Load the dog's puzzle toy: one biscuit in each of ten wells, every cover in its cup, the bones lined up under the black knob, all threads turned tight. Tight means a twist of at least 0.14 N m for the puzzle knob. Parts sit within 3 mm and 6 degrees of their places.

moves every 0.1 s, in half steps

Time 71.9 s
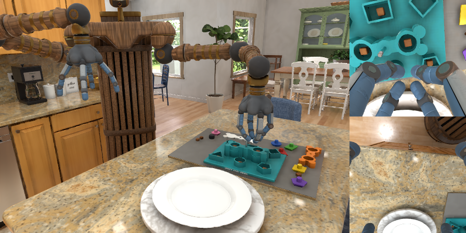C518 R412547494500600500598500520196t500390679i609500679m500609679r391500679e309491516 L577596482501600500600499500022t500521679i521500678m500480678r480500679e585516588

L447486592502504502500e524496559
L444494593502506502500e521500561
L444500593502506502500e518500558
L446502594502504502500
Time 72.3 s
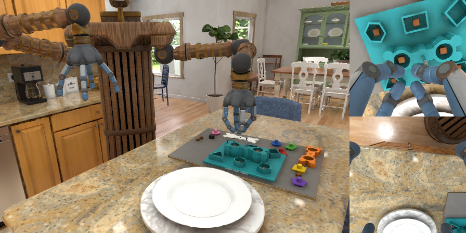C518 R412547494500600500598500520196t500390679i609500679m500609679r391500679e309491516 L566595502501600499600499496023t500521679i521500679m500479679r479500679e590513604

L446508596502504502500
L446510594502504502500e511510553
L446514594502506500500e507506548
L445518592e506510546
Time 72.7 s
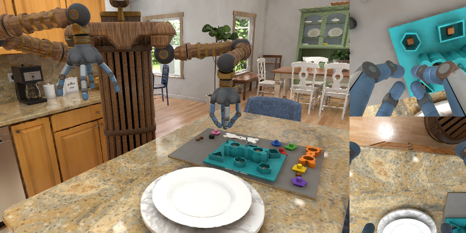C518 R412547494500600500598500520196t500390679i609500679m500609679r391500679e309491516 L555597522501600499600499493023t500521679i521500679m500479679r479500679e593513619

L445522592502504502500e504516545
L447522592502504502500e504516547
L449526592502504502500e503516549
L449530590502506502500
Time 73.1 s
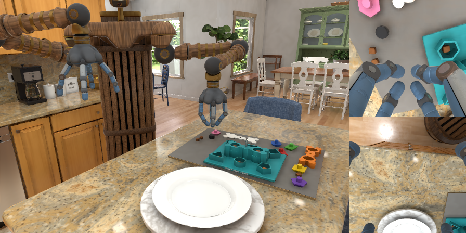C518 R412547494500600500598500520196t500390679i609500679m500609679r391500679e309490515 L544602542501600499600499490023t500521679i521500679m500479679r479500679e594515632

L450534584
L453536577502504500500
L465536557
L477532536
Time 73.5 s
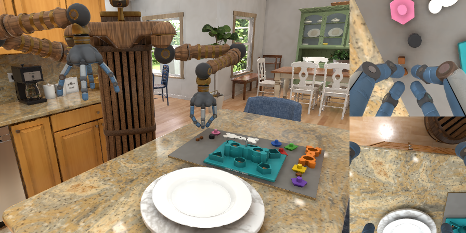C518 R412547494500600500598500520196t500390679i609500679m500609679r391500679e309491515 L535610557500600500599500487023t500521679i521500679m500479679r479500679e594521641

L489518518
hold
hold
hold
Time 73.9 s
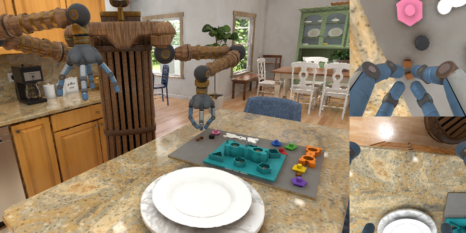C518 R412547494500600500598500520196t500390679i609500679m500609679r391500679e309491515 L533613560500600500599500487023t500521679i521500679m500479679r479500679e594522642

L498526502500494500500
L497552504500492500500
L497562504500494500500
L498556502e498534487
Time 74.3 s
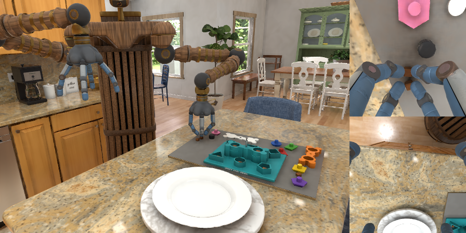C518 R412547494500600500598500520196t500390679i609500679m500609679r391500679e309491515 L533623560499600501600501491023t500521679i521500679m500479679r479500679e594529642

L498536502
L498516502t500497500i498500500m500502500r503500500
L496506501t500494500i500499500m500505500r505500500
L498504502r503500500
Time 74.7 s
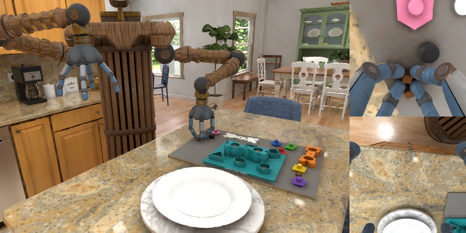C518 R412547494500600500598500520196t500390679i609500679m500609679r391500679e309491516 L533627560500600500600500491020t500520680i521500679m500480679r480500680e594531641

Lt500498498i496500498m500504498r504500498
Lt500496496i490501495m500508494r508501495
Lt500493495i486501493m501513492r512501493
Lt500492496i489500495m500510495r511500494
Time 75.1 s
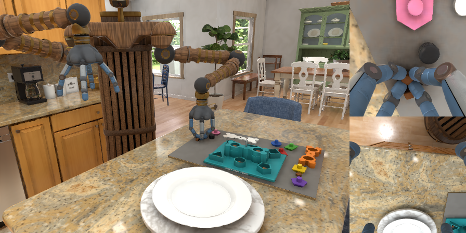C518 R412547494500600500598500520196t500390679i609500679m500609679r391500679e309491515 L534628560500600500600500491013t500517678i517501677m500484677r485500677e594532641

L496494501i490499496r510500495
L498476502
L505456497
L527446476500496500500
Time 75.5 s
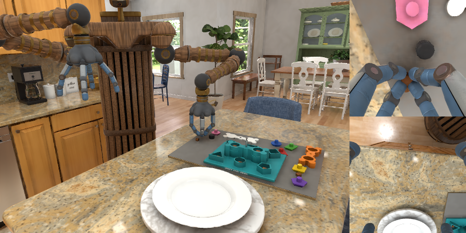C518 R412547494500600500598500520196t500390679i609500679m500609679r391500679e309491516 L535621559500600500600500492013t500516678i517501678m500484677r485499677e594529641

L553446453500492500500
L570456438500490500500
L577466433500490500500i489498495
L579472433500490500500
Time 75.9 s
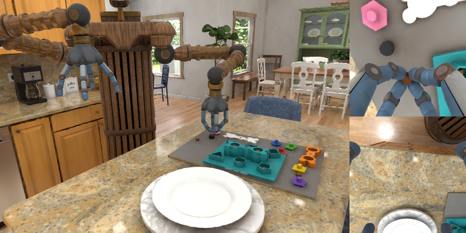C518 R412547494500600500598500520196t500390679i609500679m500609679r391500679e309491515 L551612545499600501600501499013t500516678i517500678m500484677r485499677e594522639

L580476431500490500500e502488458
L580482431498488498500
L580484431498488498500
L582488432498490498500
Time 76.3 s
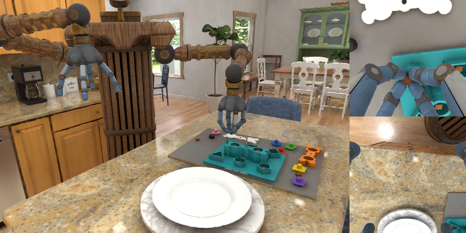C518 R412547494500600500598500520196t500390679i609500679m500609679r391500679e309491516 L569609529499600501600501508013t500516678i517500678m500483678r485499677e594520631

L580490429498490498500t500494497i489499494m499509496r509502496e497504438
L580494431498488498500e496502434
L582494432498488498500
L582498430498488498500
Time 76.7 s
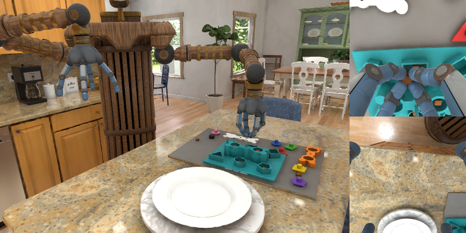C518 R412547494500600500598500520196t500390679i609500679m500609679r391500679e309491516 L587607514499600501599501516013t500516678i517500678m499484678r485500678e594520619

L580504431498488498500
L577512433498490498500e483520418
L575520436499490496500e479522417
L555530453e479528427
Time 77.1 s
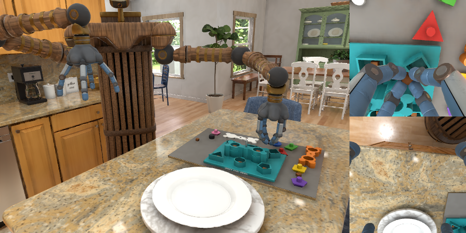C518 R412547494500600500598500520196t500390679i609500679m500609679r391500679e309491516 L605611499498600501597501524013t500516678i517500678m499484678r485500678e591523604

L529536475e483530448
L512532492
L500526502
L498510502
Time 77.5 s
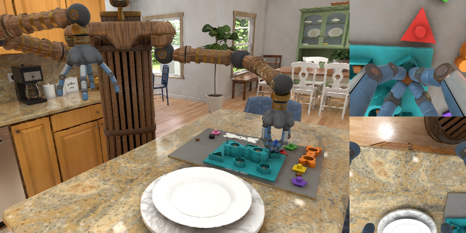C518 R412547494500600500598500520196t500390679i609500679m500609679r391500679e309490516 L607617497499600501597500524013t500516678i517500678m499484678r485500678e589528599

hold
hold
hold
L497498504500484500500
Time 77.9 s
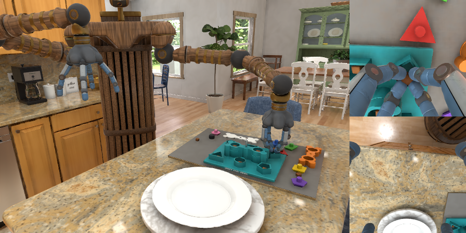C518 R412547494500600500598500520196t500390679i609500679m500609679r391500679e309490516 L607617496500600500597500525013t500516678i517500678m499484678r485500678e589528599

L497498504500466500500
L497498504500460500500
L497498504500460500500e493506480
L495498503498462500500
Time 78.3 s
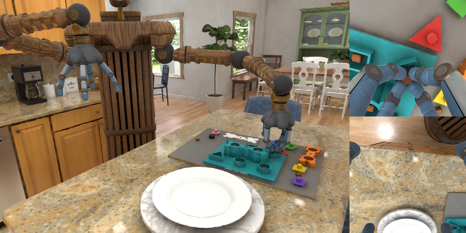C518 R412547494500600500598500520196t500390679i609500679m500609679r391500679e309490516 L608617497500600500585500552013t500516678i517500678m499484678r485500678e589528599

L495498503498462500500
L497498504500460500500i488499494m499508496r510500495
L498498502500460500500e493506480
L496498501500462500500
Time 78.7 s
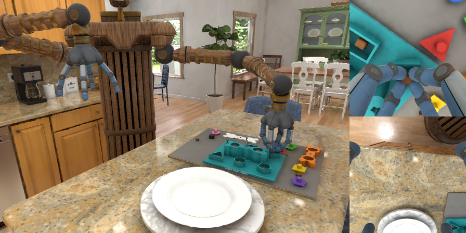C518 R412547494500600500598500520196t500390679i609500679m500609679r391500679e309491516 L607618497500600500566500575013t500516678i517500678m499484678r485500678e589528600

L495496503500466500500
L497496504500478500500
hold
hold
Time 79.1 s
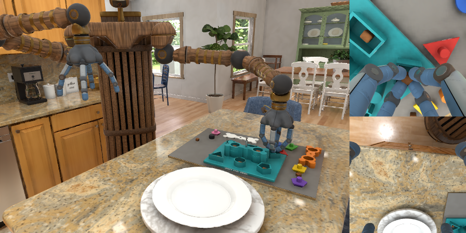C518 R412547494500600500598500520196t500390679i609500679m500609679r391500679e309491516 L607617497500600500555500583013t500516678i517500678m499484678r485500678e589528600

hold
Lt500497499i494499497m499504498r505500498
Lt500501500i499500500m500501500r501500500
Li501500500m500499500r499500500
Lt500501500i502500500m500498500r499500500
